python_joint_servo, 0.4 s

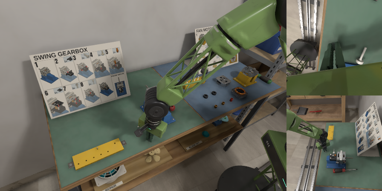R joints -6 38 112 0 30 118, 786 76 -5, 0 0 -100, 92 -38 0, 8. Torso joints 562. Base. Camera 794 536 680, 7 -74 -67, -98 -16 8
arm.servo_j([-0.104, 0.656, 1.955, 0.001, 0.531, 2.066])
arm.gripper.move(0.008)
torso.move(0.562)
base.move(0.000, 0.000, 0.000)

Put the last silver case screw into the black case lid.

arm.servo_j([-0.104, 0.650, 1.954, 0.000, 0.538, 2.067])
arm.gripper.move(0.000)
